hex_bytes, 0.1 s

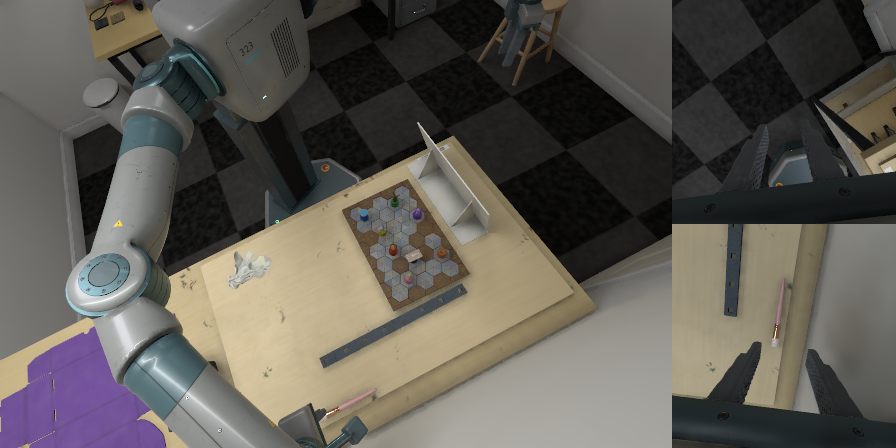R -111 674 -145, 0 100 -1, 43 -1 -90, 61. L 416 723 824, 0 100 -1, 1 -1 -100, 42. Base. Camera 1700, -13 91 38, 99 14 0

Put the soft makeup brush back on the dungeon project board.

done
